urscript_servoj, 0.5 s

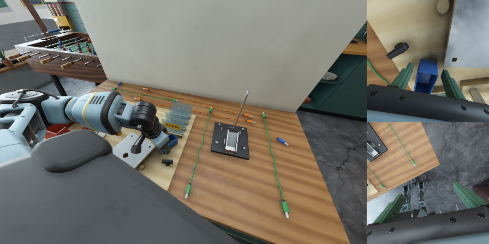R joints 148 54 -86 107 -57 114 -120, 378 -281 405, -1 0 -100, 0 -100 0, 110. L joints 81 71 -77 132 -116 77 50, 386 294 41, 21 -5 -98, 22 97 0, 62. Torso joints 453. Base. Head 32 45. Camera 155 43 520, 60 37 -71, 53 -85 0
servoj([2.5784, 0.9510, -1.5085, 1.8620, -0.9982, 1.9971, -2.0877]) # right
rq_move(0) # right
servoj([1.4217, 1.2389, -1.3457, 2.3108, -2.0331, 1.3486, 0.8650]) # left
rq_move(112) # left
set_torso([0.453])
set_base([0.000, 0.000, 0.0000])
set_head([0.5604, 0.7887])

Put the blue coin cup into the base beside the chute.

rq_move(253) # left
set_base([0.000, 0.000, 0.0004])
